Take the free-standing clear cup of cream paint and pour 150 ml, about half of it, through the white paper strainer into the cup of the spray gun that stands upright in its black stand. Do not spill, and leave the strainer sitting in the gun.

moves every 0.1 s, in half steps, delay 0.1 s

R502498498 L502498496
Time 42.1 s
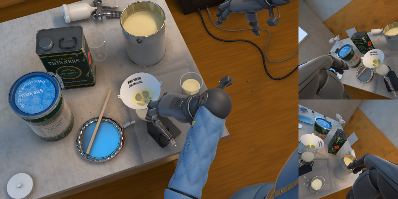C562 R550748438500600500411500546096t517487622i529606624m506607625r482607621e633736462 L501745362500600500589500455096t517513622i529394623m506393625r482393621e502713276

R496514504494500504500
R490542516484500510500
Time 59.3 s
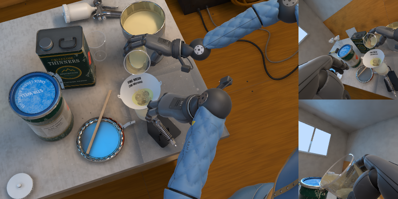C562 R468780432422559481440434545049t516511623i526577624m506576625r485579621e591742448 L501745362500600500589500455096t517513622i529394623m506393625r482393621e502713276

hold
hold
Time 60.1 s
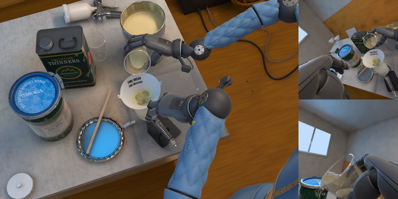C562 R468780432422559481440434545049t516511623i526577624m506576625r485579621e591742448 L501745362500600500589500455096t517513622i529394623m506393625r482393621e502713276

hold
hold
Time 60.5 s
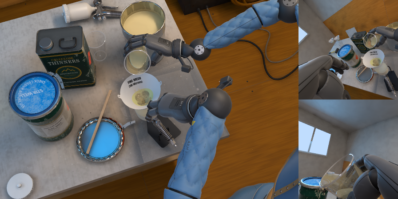C562 R468780432422559481440434545049t516511623i526577624m506576625r485579621e591742448 L501745362500600500589500455096t517513622i529394623m506393625r482393621e502713276

hold
hold
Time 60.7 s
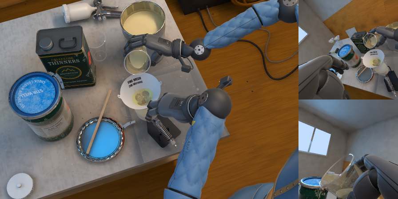C562 R468780432422559481440434545049t516511623i526577624m506576625r485579621e591742448 L501745362500600500589500455096t517513622i529394623m506393625r482393621e502713276

hold
hold
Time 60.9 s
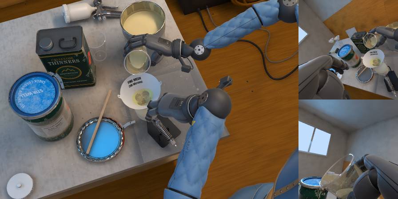C562 R468780432422559481440434545049t516511623i526577624m506576625r485579621e591742448 L501745362500600500589500455096t517513622i529394623m506393625r482393621e502713276

hold
hold
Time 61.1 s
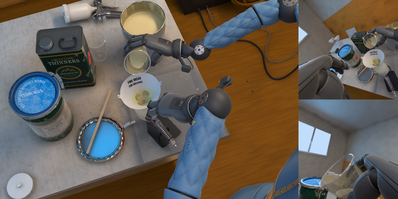C562 R468780432422559481440434545049t516511623i526577624m506576625r485579621e591742448 L501745362500600500589500455096t517513622i529394623m506393625r482393621e502713276

hold
hold
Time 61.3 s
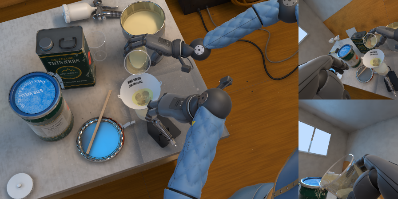C562 R468780432422559481440434545049t516511623i526577624m506576625r485579621e591742448 L501745362500600500589500455096t517513622i529394623m506393625r482393621e502713276

hold
hold
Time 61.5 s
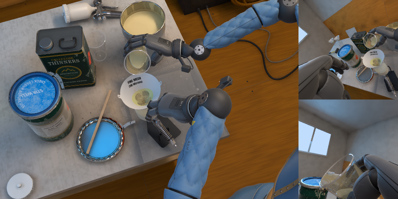C562 R468780432422559481440434545049t516511623i526577624m506576625r485579621e591742448 L501745362500600500589500455096t517513622i529394623m506393625r482393621e502713276

hold
hold
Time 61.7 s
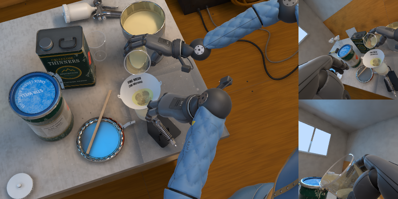C562 R468780432422559481440434545049t516511623i526577624m506576625r485579621e591742448 L501745362500600500589500455096t517513622i529394623m506393625r482393621e502713276

hold
hold
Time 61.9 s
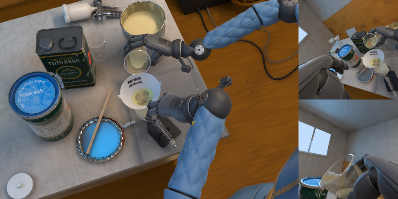C562 R468780432422559481440434545049t516511623i526577624m506576625r485579621e591742448 L501745362500600500589500455096t517513622i529394623m506393625r482393621e502713276

hold
hold
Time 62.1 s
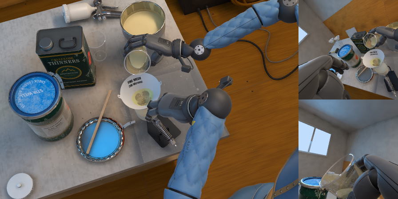C562 R468780432422559481440434545049t516511623i526577624m506576625r485579621e591742448 L501745362500600500589500455096t517513622i529394623m506393625r482393621e502713276

hold
hold
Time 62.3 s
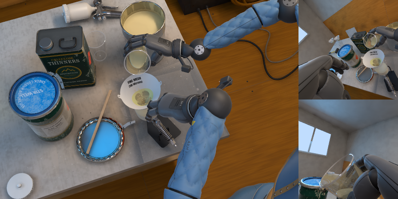C562 R468780432422559481440434545049t516511623i526577624m506576625r485579621e591742448 L501745362500600500589500455096t517513622i529394623m506393625r482393621e502713276

hold
hold
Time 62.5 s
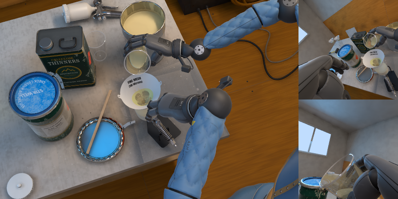C562 R468780432422559481440434545049t516511623i526577624m506576625r485579621e591742448 L501745362500600500589500455096t517513622i529394623m506393625r482393621e502713276

hold
hold
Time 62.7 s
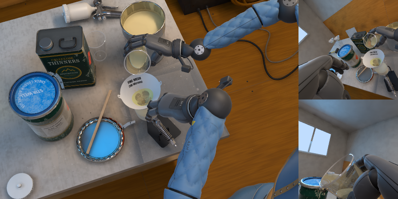C562 R468780432422559481440434545049t516511623i526577624m506576625r485579621e591742448 L501745362500600500589500455096t517513622i529394623m506393625r482393621e502713276

hold
hold
